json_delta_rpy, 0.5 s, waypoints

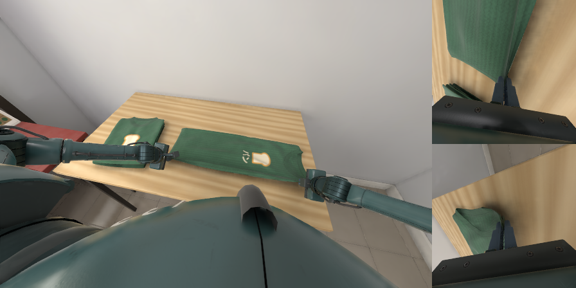R 455 -296 31, 51 1 -86, -86 0 -51, 5. L 456 333 28, 51 4 -86, -86 0 -51, 4. Base. Head 12 50. Camera 105 16 623, 63 13 -77, 21 -98 0

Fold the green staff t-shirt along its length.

{"right": {"position": {"x": -1.3, "y": 0.0, "z": -1.2}, "rotation": {"roll": 0.1, "pitch": 0.0, "yaw": 0.1}, "grip": 0.21}, "left": {"position": {"x": -1.7, "y": 0.8, "z": -1.2}, "rotation": {"roll": 0.1, "pitch": 0.0, "yaw": 0.0}, "grip": 0.22}, "base": {"forward": 0.2, "left": 0.0, "turn_left": 0.0}, "head": {"pan": -0.1, "tilt": -0.2}}
